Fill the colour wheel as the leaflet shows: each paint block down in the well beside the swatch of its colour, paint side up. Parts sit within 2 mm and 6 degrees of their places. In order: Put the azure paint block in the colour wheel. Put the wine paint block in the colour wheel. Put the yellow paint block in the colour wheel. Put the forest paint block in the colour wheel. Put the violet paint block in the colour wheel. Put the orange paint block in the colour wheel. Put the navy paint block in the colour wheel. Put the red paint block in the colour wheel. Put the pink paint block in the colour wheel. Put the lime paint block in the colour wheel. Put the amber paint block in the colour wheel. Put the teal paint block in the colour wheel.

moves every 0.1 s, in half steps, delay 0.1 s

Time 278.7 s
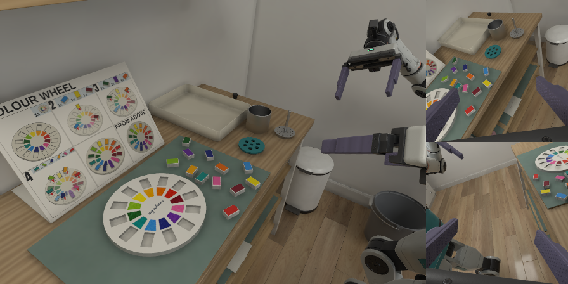C535 R614583433461552424435542563128e702591480 L570573349479561576597523508128e597595259

hold
R500496500 L500496500
R500484500e500484500 L500484500e500484500
R500468500e500466500 L500468500e502468499
R500454500e498456501 L500456500e498456501
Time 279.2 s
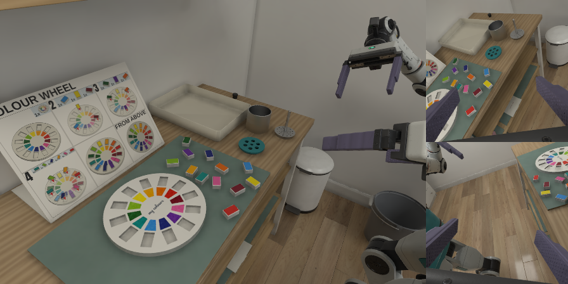C535 R614580433461552424435542563128e702589480 L569570349479561576597523508128e597593259

R500448500e496454501 L500448500e490450501
R500454500e498456501 L500452500e494454500
R500460500e500460500 L500458500e500460500
R500460500e500460500 L500460500e502460499
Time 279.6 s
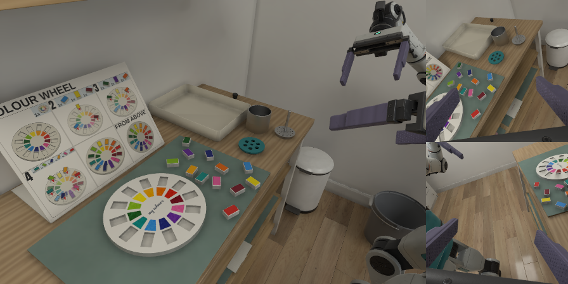C535 R614570433461552424435542563128e702579480 L569559349479561576597523508128e596583259

R500460500e500460500 L500460500e502460499
R500462500e502460499 L500462500e502462499
R500466500e502462499 L500466500e506466500
R500478500e506470498 L500478500e513476500
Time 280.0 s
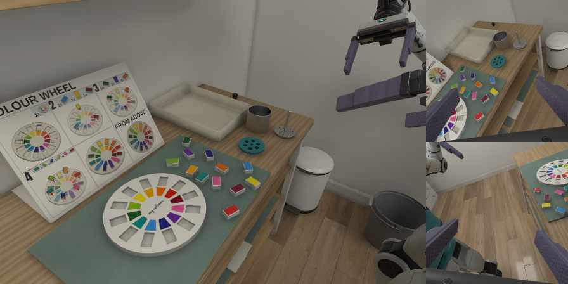C535 R614561433461552424435542563128e702570480 L569550349479561576597523508128e596574259

R500492500 L500492500
hold
hold
hold
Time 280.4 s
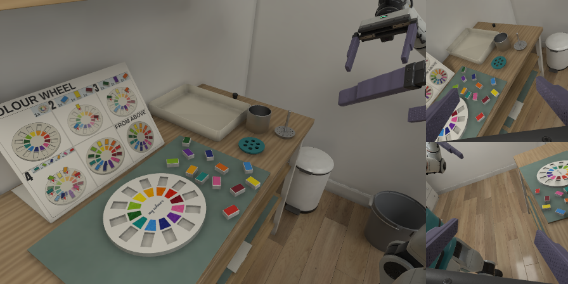C535 R614559433461552424435543563128e702566480 L569549349479561576597523508128e598571259

hold
B502500501
B511500508
B527500518
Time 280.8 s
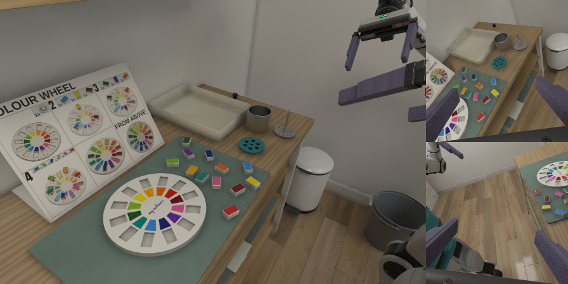C535 R614559433461552424434542563128e702566480 L569548349479561576597523509128e597571260

B541501528
L495502504 B550502534
B552502536
B547501532
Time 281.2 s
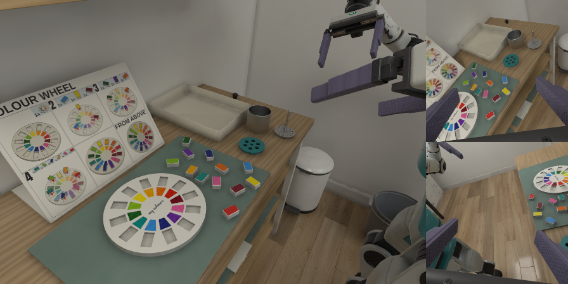C535 R593559440468552421429542556128e681566493 L557548352472561574596523517128e593571265

B536501525
B522501515
L504498497
hold
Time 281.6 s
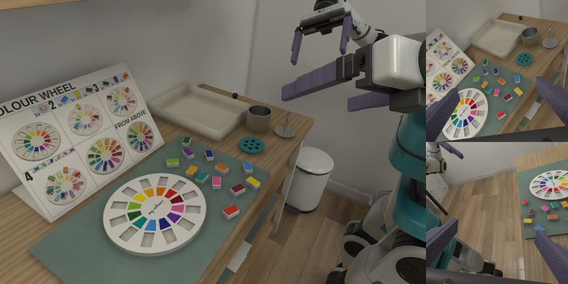C535 R577559443474552419426543551128e657566504 L546549353467561572595523524128e589571270

L504498499
hold
hold
hold
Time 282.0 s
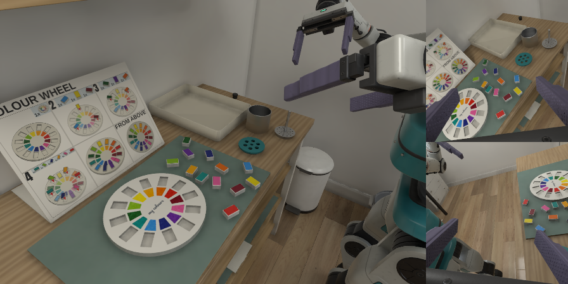C535 R578559443473552419426542552128e658566503 L547548353467561572595523523128e589571269

hold
hold
L498502500
L496504501502498498500
L494506501501496494500e496504503
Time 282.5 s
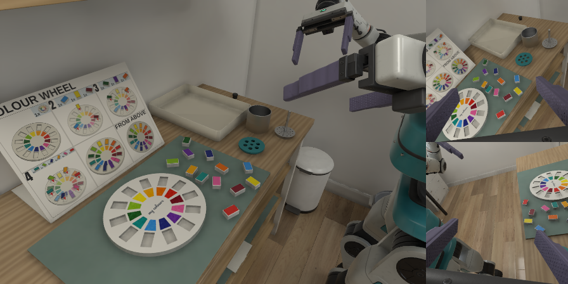C535 R578559443473552419426542552128e658566503 L547549353467561572595523523128e589571269

L492510501501496492500
L490514504503494491500e495508507
L488516504502492489500e491514507
L485518506502492488500e487512508
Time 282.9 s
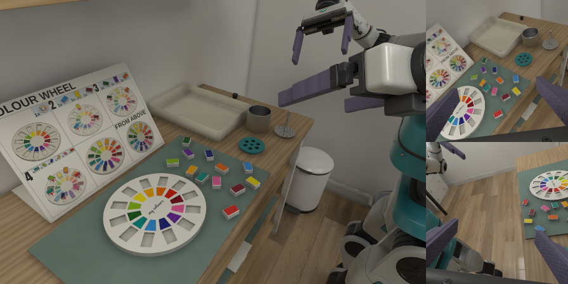C535 R578559443473552419426542552128e658566503 L545551354468562572595517527128e588572270

L483522507503490483500e489512510
L483526509503488481500e488516512
L483530511503488481500e488518514
L482534513503488479500e488518514
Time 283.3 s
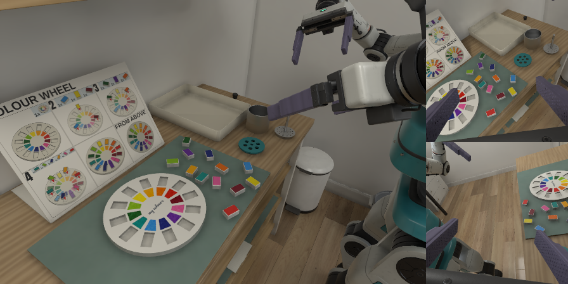C535 R578559443473552419426542552128e658566504 L542556355471564571594505534128e585575273

L482536515503486479500e485518519
L483540519501486478500e483520519
L483542523500486476500e481520519
L484544525500484476500e479518522
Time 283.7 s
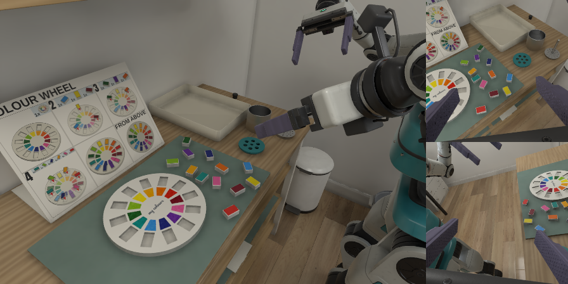C535 R578559443473552419426542552128e658566504 L538564359475567569589489543128e582579276

L486548527498484476500e479520524
L489550530496484476500e478520528
L491550534496484476500e476518530
L494550537494486477500e474516530
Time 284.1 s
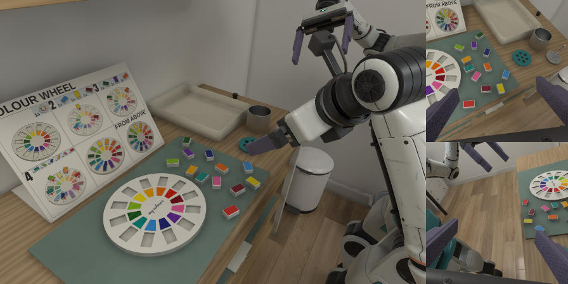C535 R578559443473552419426542552128e658566504 L535575365480573566580473554128e577583282

L496552539492486477500e472516531
L498552541493484479500e473516533
L501552542491484481500e473516535
L503550542489484483500e473512537
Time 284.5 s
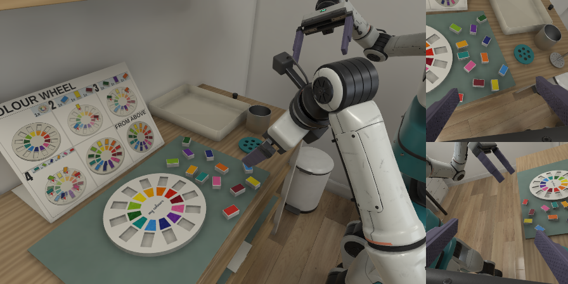C535 R578559443473552419426542552128e658566504 L534586374487579560567462564128e571587289

L507548541488484486500e473508537
L509548541486486488500e473508537
L511546541486486490500e473506537
L510544539487484494500e473504535
